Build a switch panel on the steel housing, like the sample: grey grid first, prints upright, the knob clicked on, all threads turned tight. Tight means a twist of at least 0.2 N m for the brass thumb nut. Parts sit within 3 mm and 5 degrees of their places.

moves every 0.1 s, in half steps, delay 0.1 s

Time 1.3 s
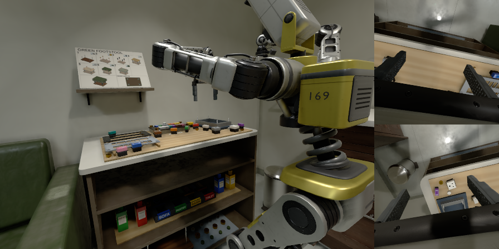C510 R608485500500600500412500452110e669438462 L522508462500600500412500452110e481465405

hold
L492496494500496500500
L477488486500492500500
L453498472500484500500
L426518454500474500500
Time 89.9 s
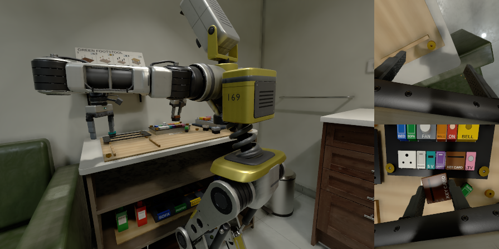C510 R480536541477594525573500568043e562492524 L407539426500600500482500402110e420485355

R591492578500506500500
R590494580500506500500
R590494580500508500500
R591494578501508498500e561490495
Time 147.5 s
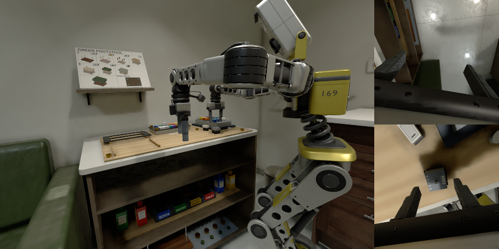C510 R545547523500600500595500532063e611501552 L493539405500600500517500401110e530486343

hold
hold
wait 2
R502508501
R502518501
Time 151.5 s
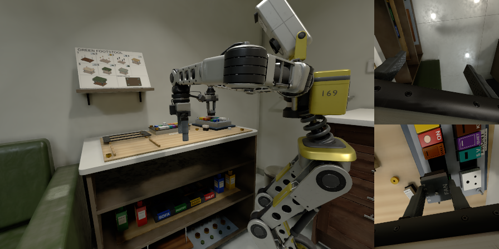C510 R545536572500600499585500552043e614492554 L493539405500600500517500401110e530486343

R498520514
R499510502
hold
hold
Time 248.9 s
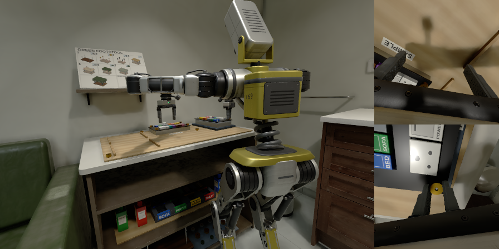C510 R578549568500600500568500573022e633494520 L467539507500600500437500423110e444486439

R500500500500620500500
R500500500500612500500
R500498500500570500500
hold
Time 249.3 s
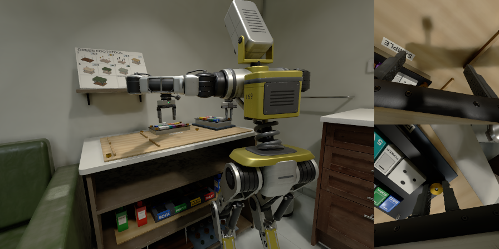C510 R578549568500600500600500500022e633494520 L467539507500600500437500423110e444486439

R500498500500504500500
hold
hold
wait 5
R500496500500450500510
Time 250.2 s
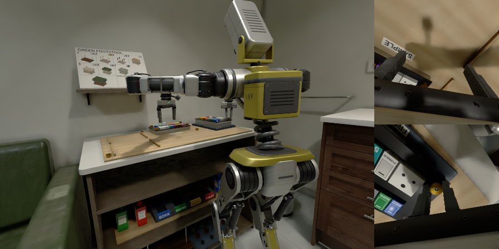C510 R578549568500600500600500496022e633494520 L467539507500600500437500423110e444486439

R500496500500402500508
R500500500500384500500
R500502500500382500500
R500500500500382500500
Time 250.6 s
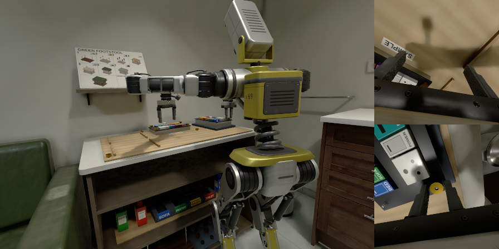C510 R578548568500600500586500550030e632494520 L467539507500600500437500423110e444486439

R500500500500382500500
R500500500500382500500
R500500500500398500470
R500500500500478500500
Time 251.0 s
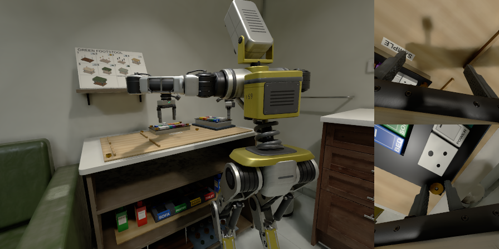C510 R578549568500600500516500599030e632493520 L467539507500600500437500423110e444486439

R500500500500566500500
R500500500500610500500
R500500500500618500500
R500500500500618500500
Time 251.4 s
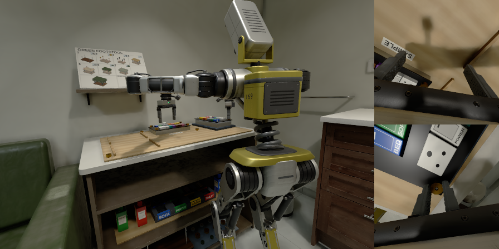C510 R578548568500600500541500591023e632493520 L467539507500600500437500423110e444486439

R500500500500618500500
R500500500500618500500
R500500500500604500510
R500500500500522500507
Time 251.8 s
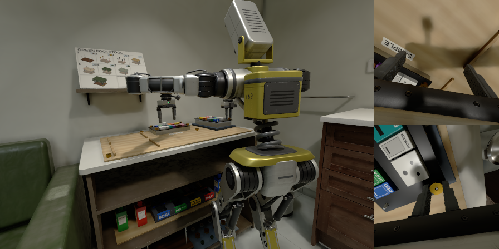C510 R578549568500600500596500527023e632494520 L467539507500600500437500423110e444486439

R500500500500432500500
R500500500500390500500
R500500500500382500500
R500500500500382500500
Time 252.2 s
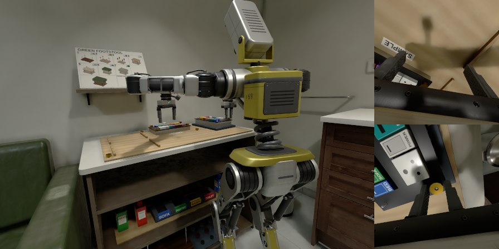C510 R578549568500600500586500550030e632494520 L467539507500600500437500423110e444486439

R500500500500382500500
R500500500500382500500
R500500500500398500470
R500500500500478500500
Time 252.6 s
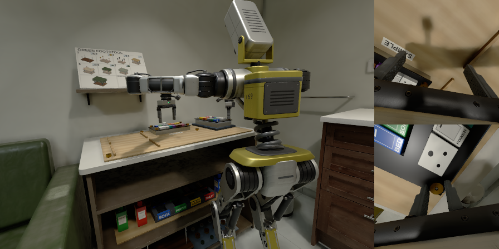C510 R578549568500600500516500599030e632493520 L467539507500600500437500423110e444486439

R500500500500566500500
R500500500500610500500
R500500500500618500500
R500500500500618500500
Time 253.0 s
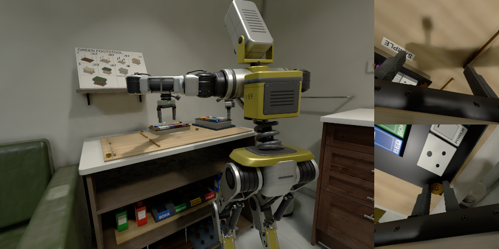C510 R578549568500600500540500591023e632494520 L467539507500600500437500423110e444486439

R500500500500620500500
R500500500500620500500
R500500500500602500510
R500500500500520500507
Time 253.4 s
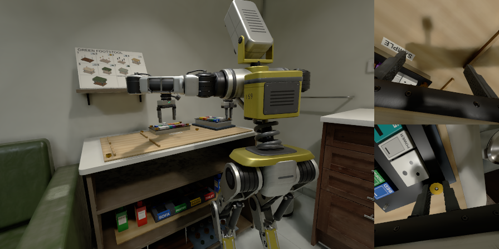C510 R578549568500600500593500537023e632494520 L467539507500600500437500423110e444486439

R500500500500432500500
R500498500500390500500
R500498500500382500500
R500500500500382500500
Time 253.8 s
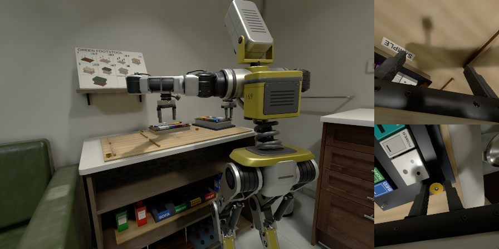C510 R578549568500600500591500541030e632494520 L467539507500600500437500423110e444486439

R500502500500382500500
R500500500500382500500
R500500500499398502470
R500500500499480502500
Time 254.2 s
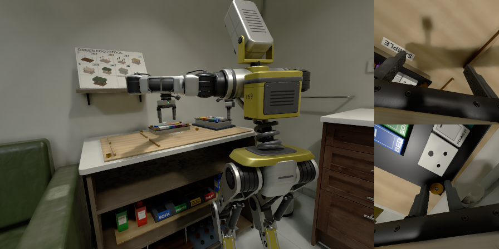C510 R578549568501600500516500599030e632494520 L467539507500600500437500423110e444486439

R500500500500568500500
R500500500500610500500
R500500500500618500500
R500500500500618500500
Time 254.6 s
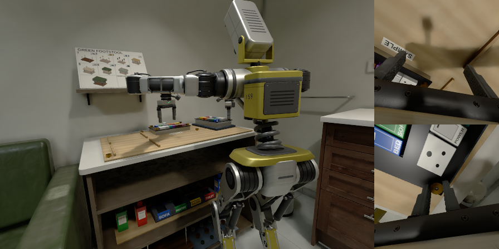C510 R578549568500600500541500591023e633494520 L467539507500600500437500423110e444486439

R500500500500618500500
R500500500500618500500
R500500500500612500500e503494499
R500500500500572500500
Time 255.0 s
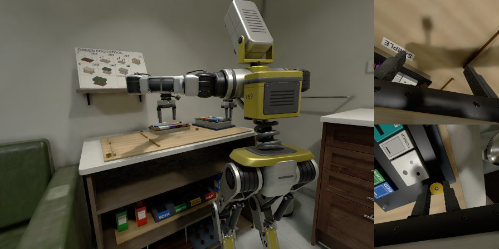C510 R578549568500600500596500528024e633494520 L467539507500600500437500423110e444486439

R500500500500528500500
hold
hold
hold
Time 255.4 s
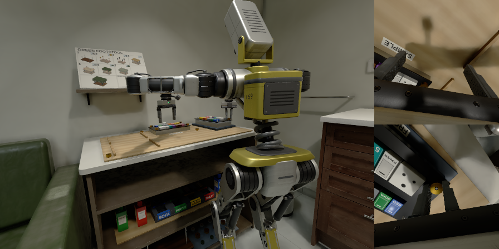C510 R578549568500600500600500496022e633493520 L467539507500600500437500423110e444486439

hold
hold
R500502500
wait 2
R500502500500458500510
R500502500500414500508
R500502500500396500500
R500500500500396500500
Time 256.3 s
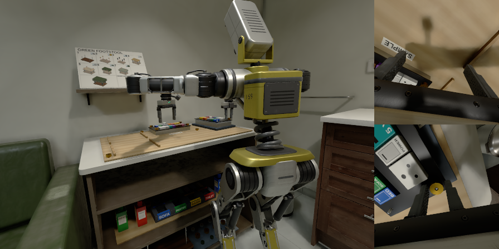C510 R578549568500600500593500536030e633493520 L467539507500600500437500423110e444486439

R500498500500396500500
R500498500500396500500
R500500500500396500500
R500500500500410500470
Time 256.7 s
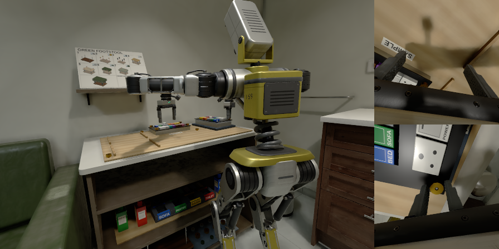C510 R578549568500600500542500591030e633493520 L467539507500600500437500423110e444486439

R500500500500482500500
R500500500500558500500
R500500500500598500500
R500500500500606500500
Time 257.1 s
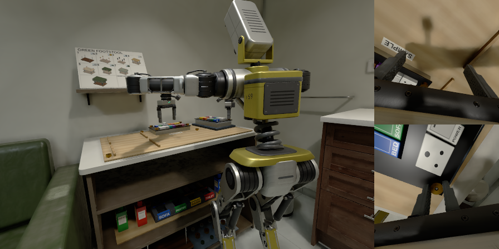C510 R578549568500600500543500590024e633493520 L467539507500600500437500423110e444486439

R500500500500608500500
R500500500500608500500
R500500500500606500500
R500500500500600500500
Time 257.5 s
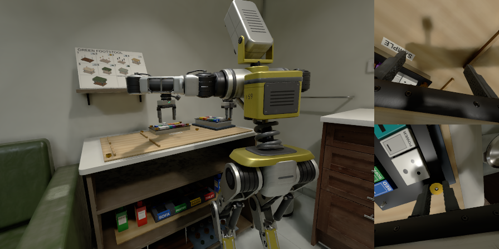C510 R578549568500600500591500542022e633494520 L467539507500600500437500423110e444486439

R500500500500564500500
R500500500500526500500
hold
hold
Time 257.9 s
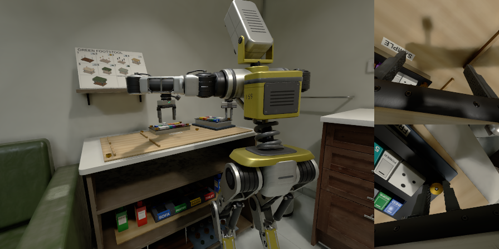C510 R578549568500600500600500497023e633494520 L467539507500600500437500423110e444486439

R500500500500458500510
R500500500500416500506
R500500500500396500500
R500500500500396500500
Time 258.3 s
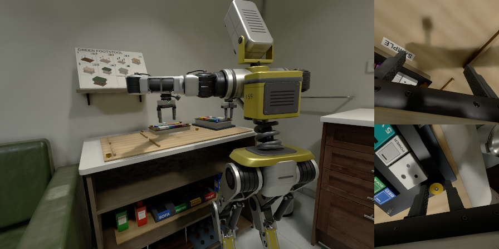C510 R578549568500600500593500536029e633494520 L467539507500600500437500423110e444486439

R500500500500396500500
R500500500500396500500
R500500500500396500500
R500500500500410500470
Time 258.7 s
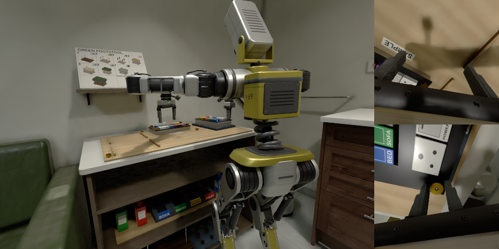C510 R578549568500600500542500591029e633493520 L467539507500600500437500423110e444486439

R500500500500482500500
R500500500500558500500
R500500500500596500500
R500500500500606500500
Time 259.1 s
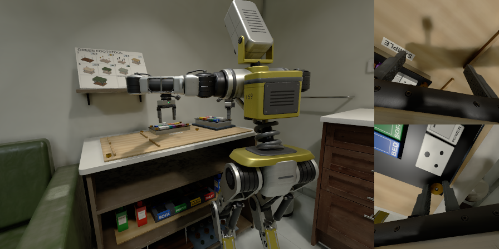C510 R578549568500600500544500590023e633493520 L467539507500600500437500423110e444486439

R500500500500608500500
R500500500500608500500
R500500500500606500500
R500500500500600500500
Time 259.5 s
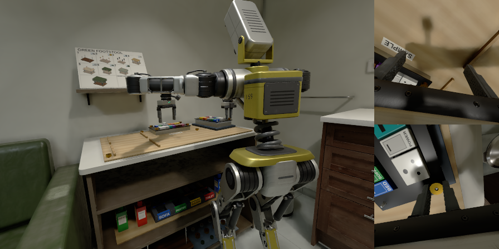C510 R578549568500600500594500534023e633494520 L467539507500600500437500423110e444486439

R500500500500566500500
R500500500500526500500
hold
hold
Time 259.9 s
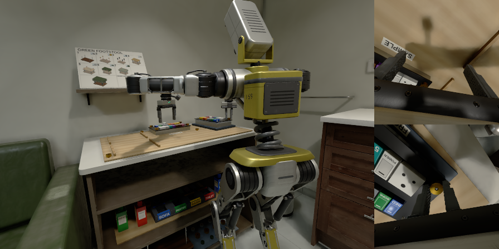C510 R578549568500600500600500497024e633494520 L467539507500600500437500423110e444486439

R500500500500502500510
R500500500500502500507
hold
hold
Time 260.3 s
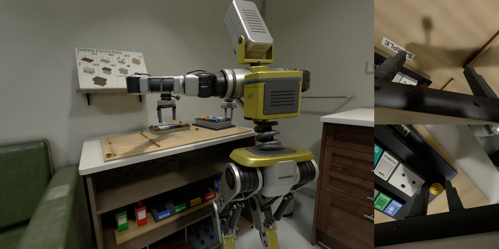C510 R578549568500600500600500496030e633494520 L467539507500600500437500423110e444486439

R500498500 L499498502500498500460
R500490500 L494488504499490497460
R502482501 L487476510497478497460
R509468493 L474480522495458491468
R522458483500498500500 L461490532495440487500
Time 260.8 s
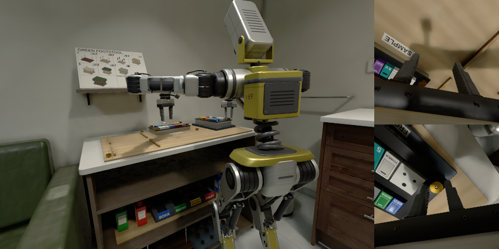C510 R578547568500600500600500496030e633493520 L466536508501600499443500418065e444486440

R550458467 L454502537495428485500
R574466451 L453508541496424483500
R592476438 L452510543499422482500
R597482432498498499500 L451510545502422484500
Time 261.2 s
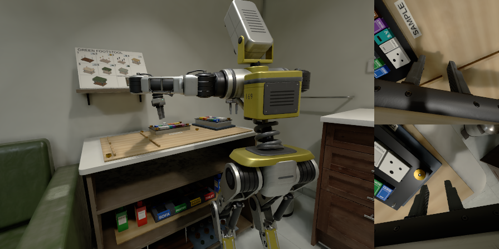C510 R588539561500600501600500496030e646490518 L457536516514599499490500400042e445486445

R600486431 L451512545504424484500
R600488431 L449512546506424485500
R597498432 L446510547511422485500
R590506440 L448508548512424487500e502502501
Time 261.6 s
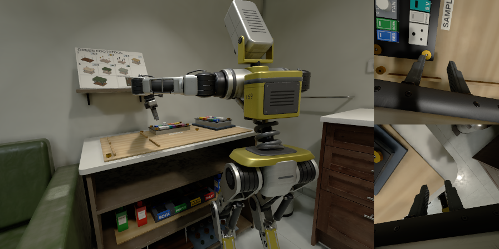C510 R609535546500600501600500497030e669489507 L446538526523597512547499412042e446488449

R563516457498498499500 L449510546513426490500
R537522474 L449510544515430491500
R515518489 L448510542514432493500
L447508541515432495500
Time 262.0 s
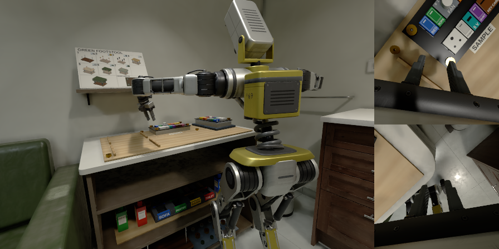C510 R623538536500600500600500498030e682490496 L435540536519592533586500450042e446489449

L448508542516432498500
R500500500 L445510540516432498500
L445512538515432500500
L446518536514434503500
